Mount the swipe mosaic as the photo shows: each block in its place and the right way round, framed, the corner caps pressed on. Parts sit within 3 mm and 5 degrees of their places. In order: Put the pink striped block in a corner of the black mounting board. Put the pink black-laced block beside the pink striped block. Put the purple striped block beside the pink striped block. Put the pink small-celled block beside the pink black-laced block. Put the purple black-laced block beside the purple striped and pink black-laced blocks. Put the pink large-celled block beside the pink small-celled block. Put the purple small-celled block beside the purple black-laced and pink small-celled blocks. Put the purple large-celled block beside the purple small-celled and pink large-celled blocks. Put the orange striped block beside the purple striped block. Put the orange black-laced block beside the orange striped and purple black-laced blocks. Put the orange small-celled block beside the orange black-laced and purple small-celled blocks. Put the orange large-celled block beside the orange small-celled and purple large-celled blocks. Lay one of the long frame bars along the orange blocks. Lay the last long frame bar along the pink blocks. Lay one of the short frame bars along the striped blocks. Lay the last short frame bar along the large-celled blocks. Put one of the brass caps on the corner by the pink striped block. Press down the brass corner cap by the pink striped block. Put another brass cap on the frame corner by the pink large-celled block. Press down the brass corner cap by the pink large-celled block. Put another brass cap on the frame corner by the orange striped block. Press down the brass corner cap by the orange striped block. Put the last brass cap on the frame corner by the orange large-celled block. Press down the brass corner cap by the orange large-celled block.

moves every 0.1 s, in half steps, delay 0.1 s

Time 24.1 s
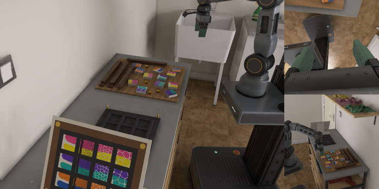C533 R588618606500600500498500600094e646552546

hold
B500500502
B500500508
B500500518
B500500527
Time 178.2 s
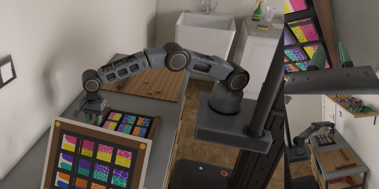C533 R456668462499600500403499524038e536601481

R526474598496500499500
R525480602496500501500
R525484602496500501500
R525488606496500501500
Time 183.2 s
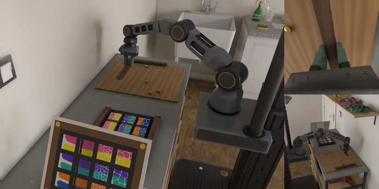C533 R486661586494598481404499526025e553593544

R499448401500524500500
R501458397498528500500
R501464395498528500500
R500470393498528500500
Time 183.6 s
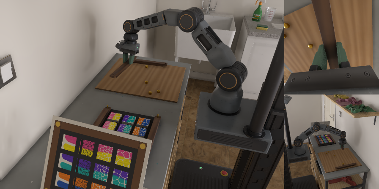C533 R486650566491598482409499542025e558576531

R498476389498530500500
R500482389500528500500
R500486391500528500500
R500486389498530500500
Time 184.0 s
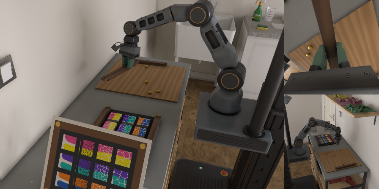C533 R486645542487598484420499560025e565566518

R500490389498530500500
R500494391500528500500
R498496389500528500500
R499496387498530500500
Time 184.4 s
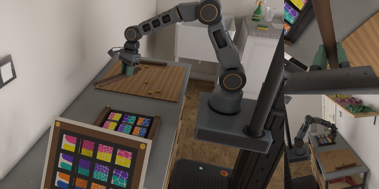C533 R486643518483598487436499577025e570561508

R500500389498530500500
R500502389498528500500
R500506389498528500500
R500508389500530502500
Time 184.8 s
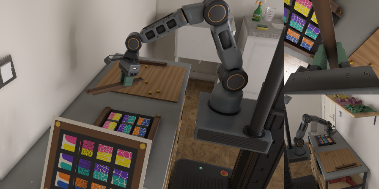C533 R486643494481598491454499589025e573559500

R500510389500530502500
R500512389498530500500
R500514389498530500500
R500518389498530500500
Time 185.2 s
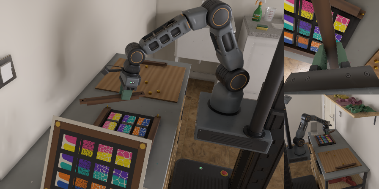C533 R486645469479598495475499597025e571560491

R502522393498530500500
R500526393500530500500
R500530393500530502500
R501534397498528502500
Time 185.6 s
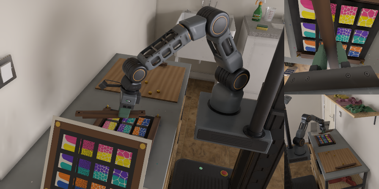C533 R487650445479598500497500600025e566566480

R501540399498526500500
R501548401500526500500
R499554411500520502500
R502554424498512502500
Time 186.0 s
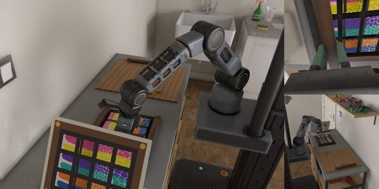C533 R487659423480598504518500598025e560576467

R501548446498506500500
R500538466
R500522484
hold
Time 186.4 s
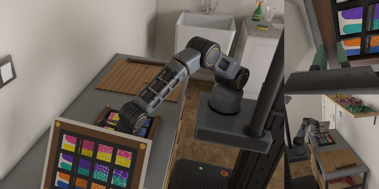C533 R487669410480598505524500597025e556586458

hold
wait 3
R500498502
hold
hold
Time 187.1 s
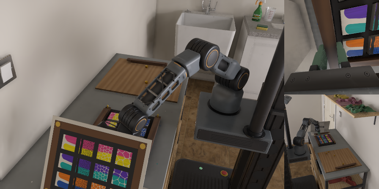C533 R487670410480598504524500597025e556587457

hold
R500504500500502502500
R500510500
R500514500
R500516500
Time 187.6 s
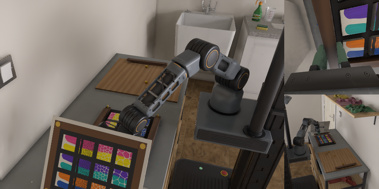C533 R487671410479598505524501597025e556587457

R500520500
R500524500
R500518500
R500510500
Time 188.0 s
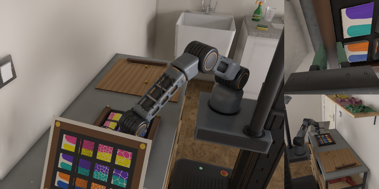C533 R487676409479598505524501597025e555589456

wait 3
R500500500500500500510
R500500500500500500507
hold
hold
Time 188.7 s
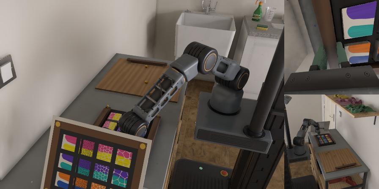C533 R487677409479598504524501597025e555590456

hold
hold
R500484500
R500458500
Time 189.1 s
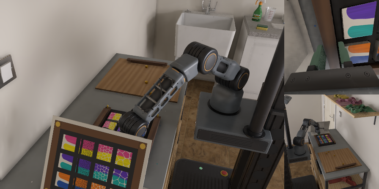C533 R487677409479598505524501597032e555590456

R502448516500500500506
R507458543
R509470572
R510478592500500498500
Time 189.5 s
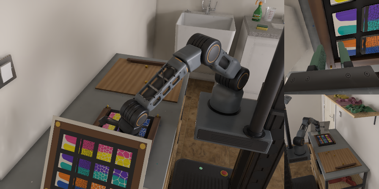C533 R488667416479598504524501597034e557583460

R513484604
R514486607501500496500
R515488605
R514490607501500496500
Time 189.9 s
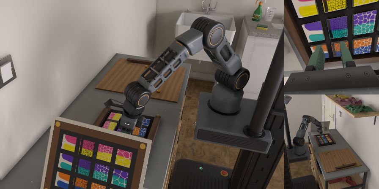C533 R491664438481598504524501597038e561572472

R514492609499500496500
R514494609
R512494606501500496500
R514494609
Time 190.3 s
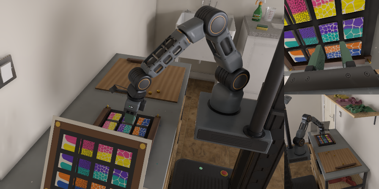C533 R494662462483598503524501597038e566565483

R514496609501498496500
R514496607
R512496606501500496500
R512498606
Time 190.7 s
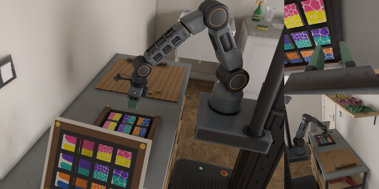C533 R497661485485599503523500597038e570561493

R512498606501500496500
R514498607
R514498609501500496500
R514500609
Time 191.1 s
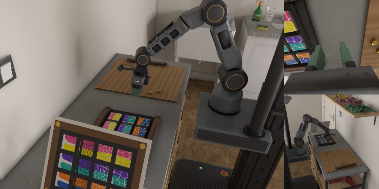C533 R499661509488599503523500597038e572559502

R512500606501498496500
R512500608499498496500
R512500608
R514502607501500496500
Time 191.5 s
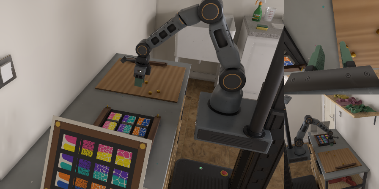C533 R502661532490600501522501598038e572560510

R514502609
R512502608501500496500
R512502608501500496500
R514504607
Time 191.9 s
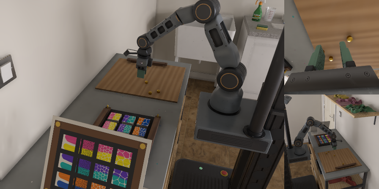C533 R505661556493600501522500598038e570563520

R514504607501500496500
R512504608
R512504608501500496500
R514506607
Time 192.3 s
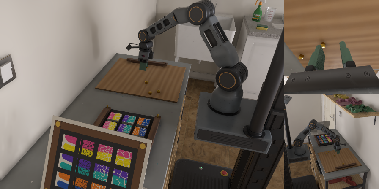C533 R508662580495600501522500598038e567569531

R514506609501498496500
R514508609
R512510606500500498500
R513510604500500498500
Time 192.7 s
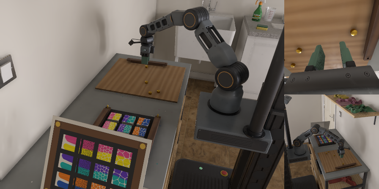C533 R511663603498600500521500598038e565579544

R513512603500500498500
R512514596500500498500
R510514582
R506512561
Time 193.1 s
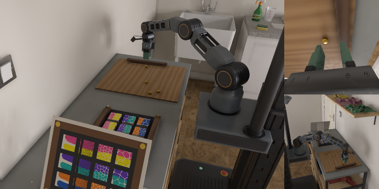C533 R514666625500600500521500598038e564596557

R503508537
R500504516
R499500504
hold
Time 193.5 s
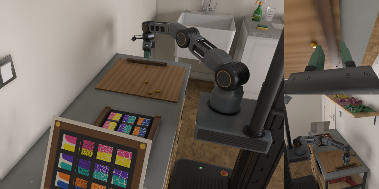C533 R515668632500600500521500598038e563609562

hold
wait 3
R498500498
hold
hold
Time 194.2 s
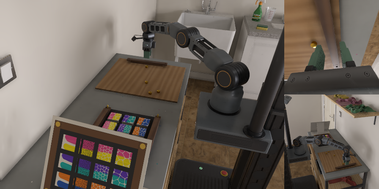C533 R515668631499600500521500598038e563609562

hold
R500512500
R500524500
R500532500
R500532500
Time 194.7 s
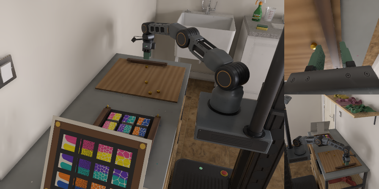C533 R515670631499600500521500598038e563610562

R500534500
R500532500500500500462
R500522500
R500510500
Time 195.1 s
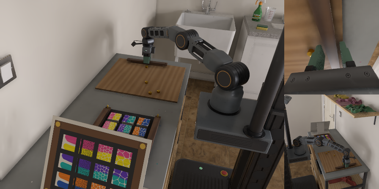C533 R515677631499600500521500598038e563612563

R500504500
hold
hold
hold
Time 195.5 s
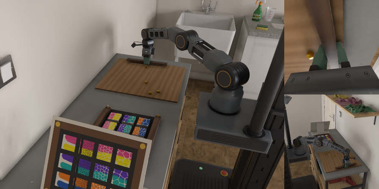C533 R515679631499600500521500598025e563613563

hold
R500476500
R501452496
R497442477
R492452451
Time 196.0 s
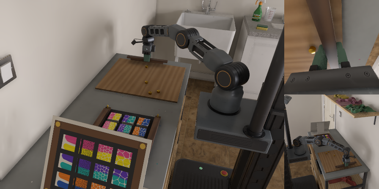C533 R515672630499600500521500598025e563610562

R488460424
R486466405
R485474397
R486480393
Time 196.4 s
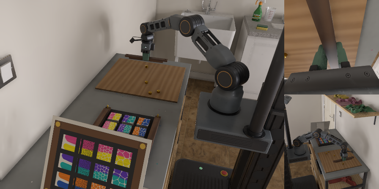C533 R512664613499600501521499598025e564591553

R486486393500502500500
R485488395
R484490393
R483490395
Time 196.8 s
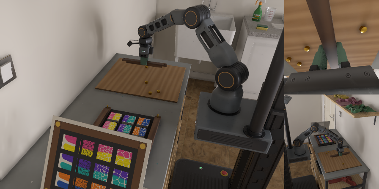C533 R509661590499600501522499598025e565576540

R485494395
R485494395498502500500
R484496393
R483496395
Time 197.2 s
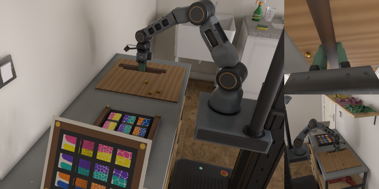C533 R506660567499600501523499597025e567568528

R485498395
R485500395
R484502393
R483502395
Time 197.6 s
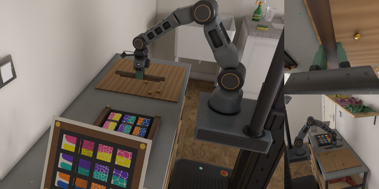C533 R502660544499600501523500597025e568564517

R483502395498502500500
R483504395
R483506395
R484508393500500500500
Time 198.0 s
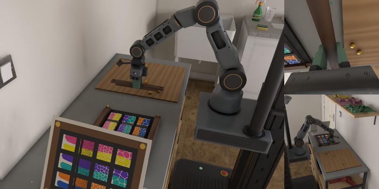C533 R499661521499600500524500597025e567562509

R486512393
R485516395
R484518405
R486522420
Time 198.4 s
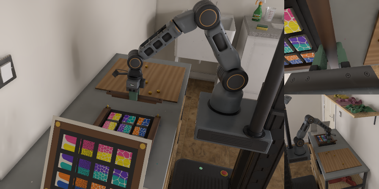C533 R496664498499600501524500597025e565563500

R492532451
R498536482
R500524500
R500508502
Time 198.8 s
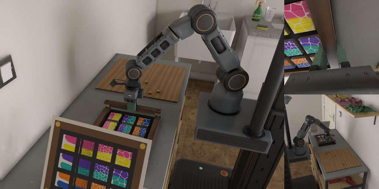C533 R495671489499600500524500597025e560566495

hold
hold
R500504502500502500500
R500510502
R500514502
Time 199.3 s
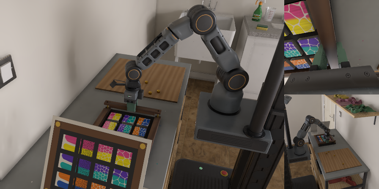C533 R495671489499600500524500597025e559567495

R500516502
R500520502
R502524500
R502518500
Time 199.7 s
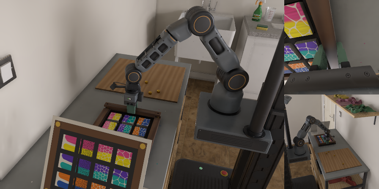C533 R494675489499600500524500597025e557569495

R500510500
hold
R500502502
hold
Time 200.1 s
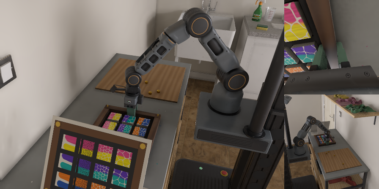C533 R495678489499600500524500597025e556570495

hold
R500500500500500500510
R500500500500500500507
hold
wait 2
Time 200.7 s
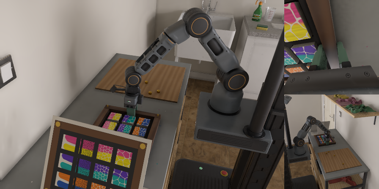C533 R494678489499600500524500597032e556570495

hold
R500486500
R500460500
R502446516
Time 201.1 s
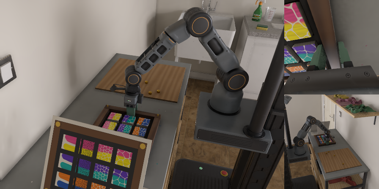C533 R494676489499600500524500597032e556569495

R507452543500502502500
R511468570501506504500
R512476590503508506500
R515482603505512511500
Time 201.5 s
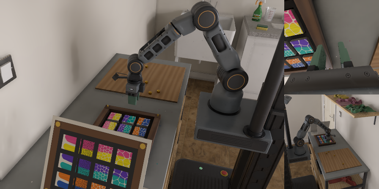C533 R496667500497600501527500596032e563564499

R514486609505514511500
R514490611505514511500
R514492611504514513500
R514494609506514513500
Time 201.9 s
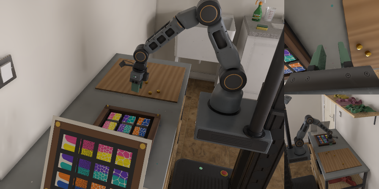C533 R499664524489599504537501593032e569561507

R514496611507514511500
R514496611507516511500
R514498609507516511500
R516500609509514511500
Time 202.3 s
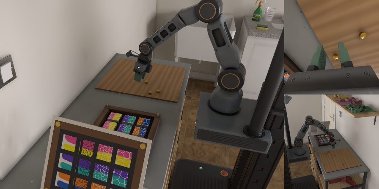C533 R502663548481598510547501588032e572561515

R514502611509514511500
R514502611509514511500
R514502611509514511500
R514504611509514509500
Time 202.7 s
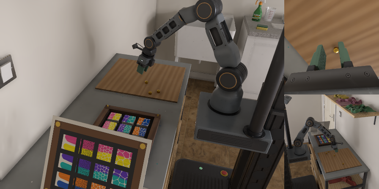C533 R506663572474595517556500583032e573563523

R514506613509516509500
R514508611509516511500
R514510609509514511500
R515514605509512509500
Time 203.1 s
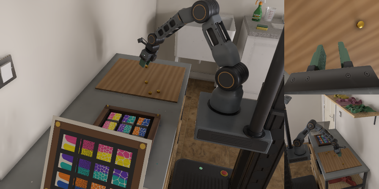C533 R509664596469591526565500576032e572568533

R513518599507510507500
R512518580
R508518562502504502500
R503514537
